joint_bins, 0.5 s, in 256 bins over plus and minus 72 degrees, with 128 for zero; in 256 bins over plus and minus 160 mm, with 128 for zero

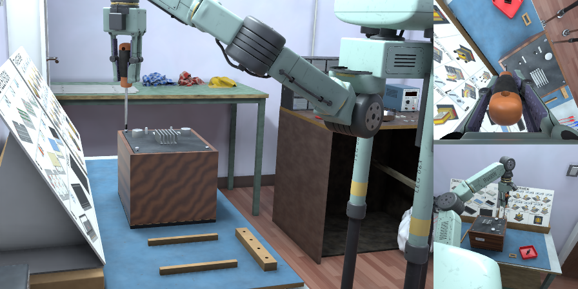R joints -28 114 71 68 72 115 73, 763 -99 308, 0 -1 -100, -85 52 0, 29. Torso joints 612. Base. Camera 868 1120 441, -25 -94 -24, -97 25 4

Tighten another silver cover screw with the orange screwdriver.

129 128 129 127 128 128 233 1 128 128 128 128
